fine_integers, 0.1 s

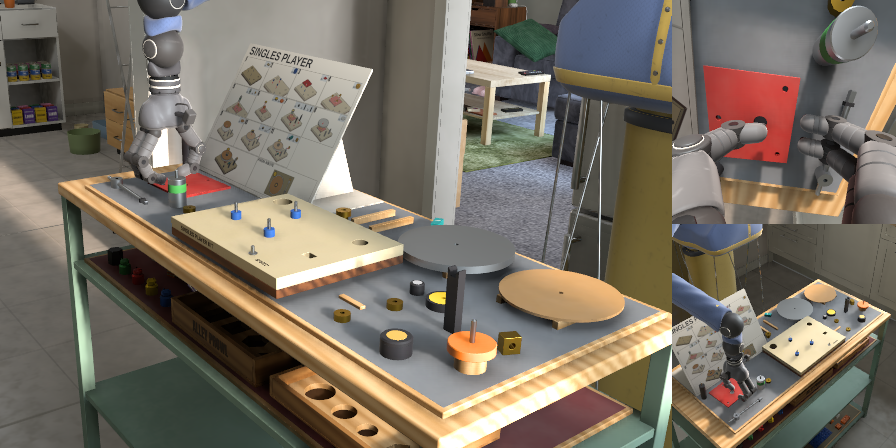R 784 -621 32, 0 -1 -100, 100 10 0, 37, tips 0 -31 158, 15 28 159, -15 28 159. Base. Camera 1512 808 500, -60 -73 -33, -78 62 3
78383,-62136,3154,21081,23251,-117,3680,0,-3131,15804,1517,2794,15881,-1517,2805,15889,0,0,0

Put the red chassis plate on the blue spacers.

78392,-62147,3157,21082,23253,-126,4029,0,-3219,15893,1517,2994,15974,-1517,3006,15982,3,3,-2
